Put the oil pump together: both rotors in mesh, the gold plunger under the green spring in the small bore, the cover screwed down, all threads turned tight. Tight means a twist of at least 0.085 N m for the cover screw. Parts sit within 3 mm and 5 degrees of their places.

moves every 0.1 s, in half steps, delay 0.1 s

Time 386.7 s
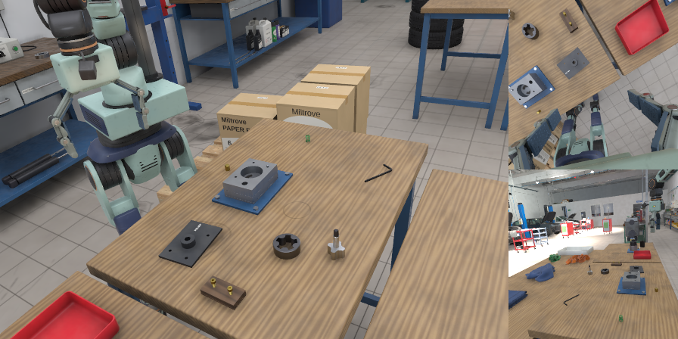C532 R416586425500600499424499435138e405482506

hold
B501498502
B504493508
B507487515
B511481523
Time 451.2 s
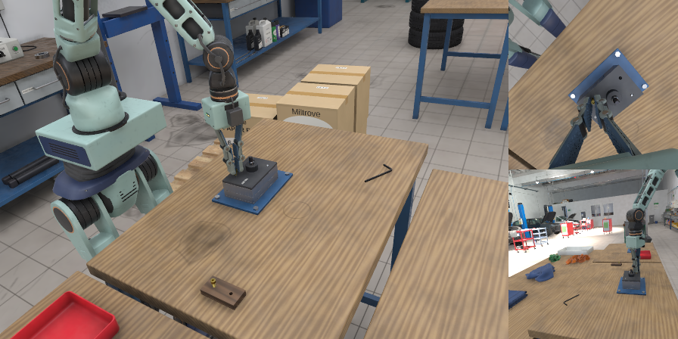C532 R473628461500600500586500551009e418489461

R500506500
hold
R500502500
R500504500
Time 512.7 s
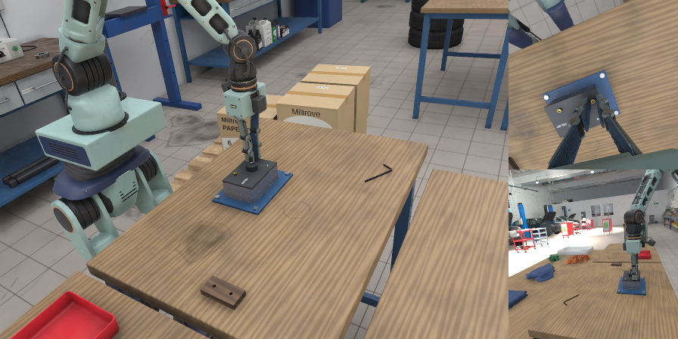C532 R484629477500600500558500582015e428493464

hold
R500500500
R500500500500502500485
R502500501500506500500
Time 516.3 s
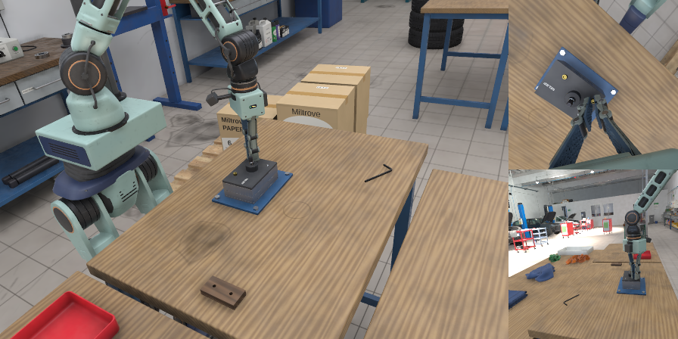C532 R484629476500600500464500593008e435495510

hold
R500500500500464500510
R500500500500428500507
R500500500500408500500
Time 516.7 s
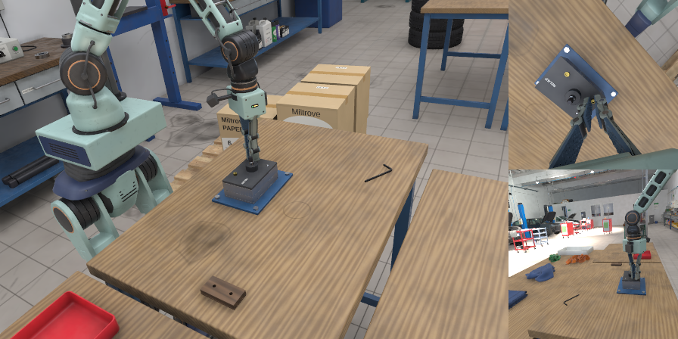C532 R484629476500600500447500585013e435494509

R500500500500398500500
R500498500502394499500
R500498500502394499500
R500500500500394500500
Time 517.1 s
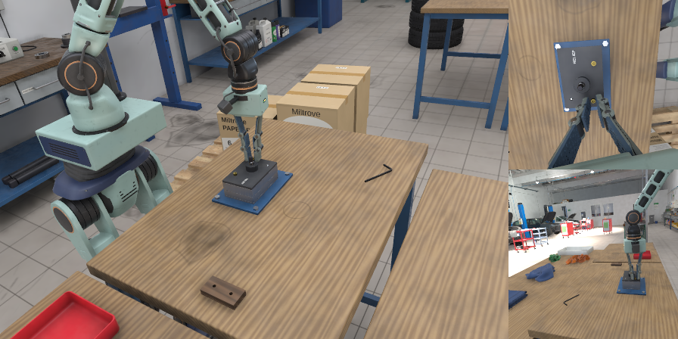C532 R484629476500600500403500524015e433492501

R500500500500394500500
R500498500502392501500
R498498499502394501500
R500500500501396498500
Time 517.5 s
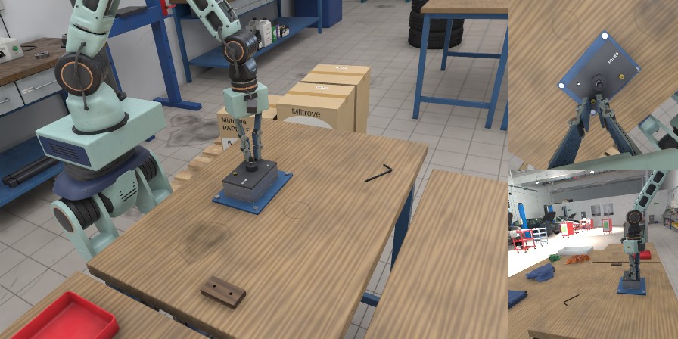C532 R484629476500600500416500446015e432491494

R500500500501394498500
R500500500500394500500
R502500501502394501500
R502500501502396501500
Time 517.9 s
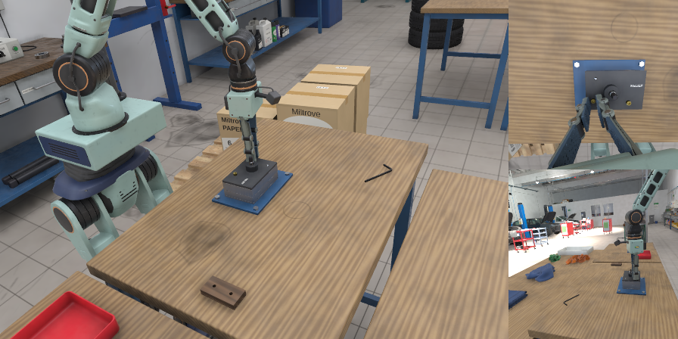C532 R484629477500600500491500400015e431490486

R500500500500394500500
R500502500500394500500e498500479
R500502500502394501500
R500500500502392501500
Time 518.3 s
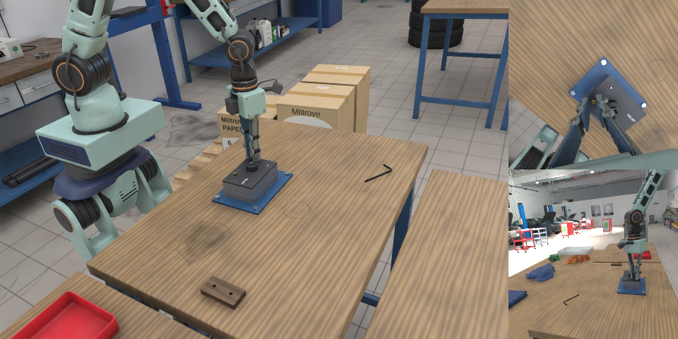C532 R484629477500600500566500424015e430490480

R500500500501396498500
R500500500501404498500
R500500500500418500500
R500500500500452500500
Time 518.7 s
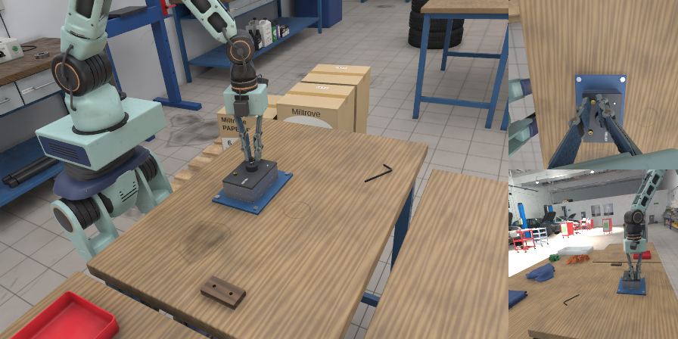C532 R484629477500600500598500480015e429491475

R500500500500484500500
hold
hold
R498502499500502500485
hold
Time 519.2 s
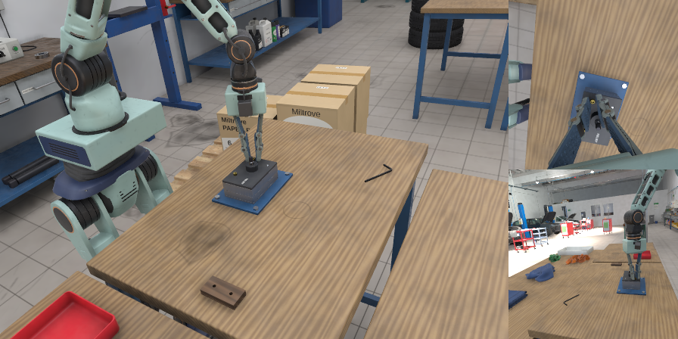C532 R484629477500600500600500494015e429491474

R500500500
hold
hold
hold
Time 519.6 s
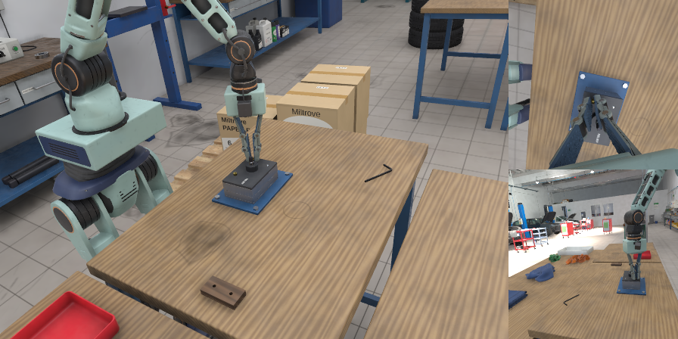C532 R484630477500600500600500494008e429491474

R502498501500518500500
R502498501500550500500
R502500501500578500500
R502500501500594500500
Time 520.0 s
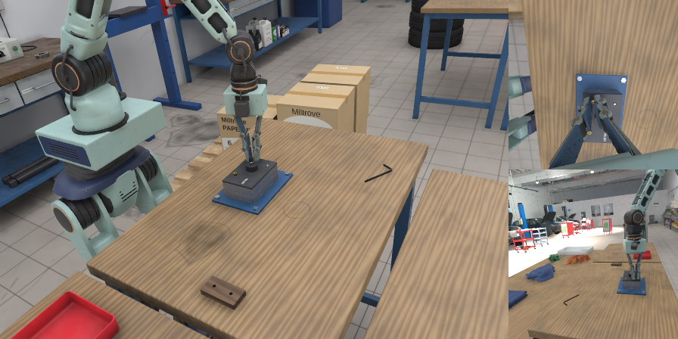C532 R484630477500600500592500461008e430491476

R500500500500602500500
R500500500498604499500
R500500500498604501500
R500500500499602502500
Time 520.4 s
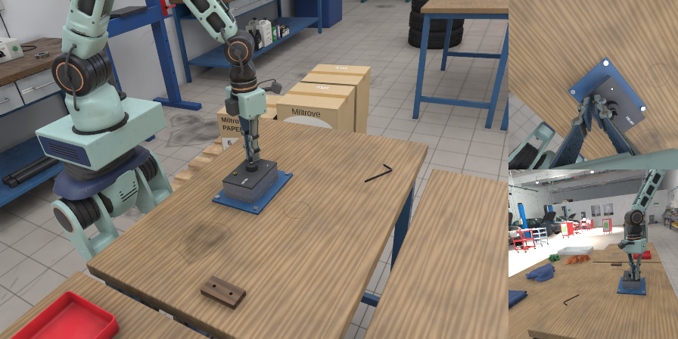C532 R484630476500600500546500411008e430490481

R500500500500604500500
R500500500498602499500
R500500500498602499500
R500500500500604500500e507502535
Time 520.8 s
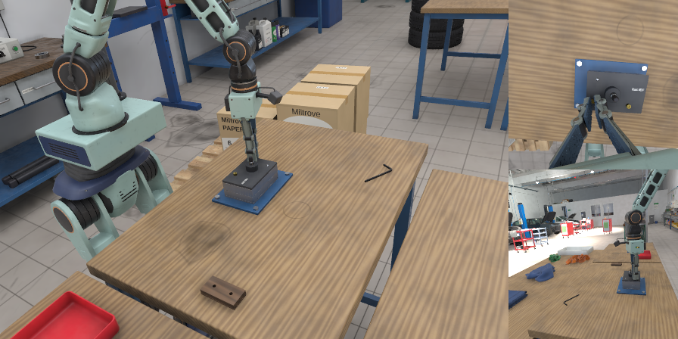C532 R484630476500600500470500405008e431490487

R500500500500604500500
R500500500499604502500
R500500500499604502500
R500500500498602501500
